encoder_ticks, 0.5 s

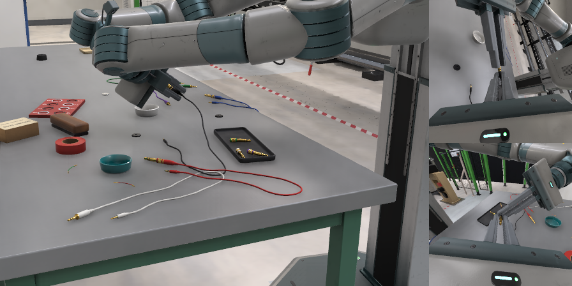R joints 68 3 -64 45 -55 92 -77, 616 135 116, -58 72 -38, 81 54 -22, 14. L joints 73 37 -82 64 -40 96 -37, 598 170 104, -54 -70 -46, -59 -8 80, 7. Torso joints 712. Base. Camera 822 1342 387, -24 -92 -32, -97 25 1
2826,2079,1319,2556,1424,3099,1172,14,2884,2467,1120,2772,1589,3140,1628,7,712,0,0,2048

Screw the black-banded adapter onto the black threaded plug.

2817,2072,1350,2553,1394,3112,900,14,2884,2467,1120,2772,1590,3140,1628,0,712,0,0,2048
